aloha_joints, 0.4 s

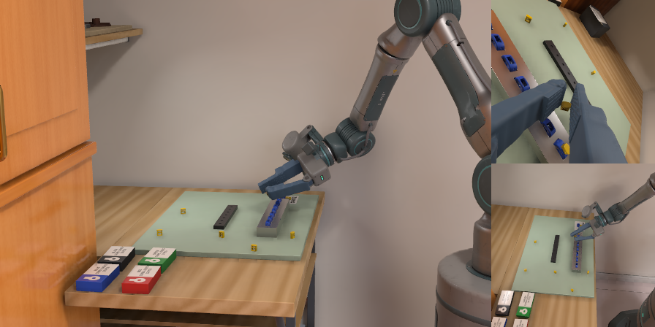R joints 32 33 116 92 56 5, 619 -120 78, 71 54 -46, 71 -54 45, 12. Torso joints 47. Base. Camera -192 1583 536, 44 -87 -21, -89 -45 -1
[0.551, 0.574, 2.019, 1.612, 0.982, 0.089, 0.13, 0.047, 0.000, 0.000, 0.000]

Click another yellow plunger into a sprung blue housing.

[0.554, 0.567, 2.220, 2.111, 1.021, 0.154, 0.10, 0.047, 0.000, 0.000, 0.000]
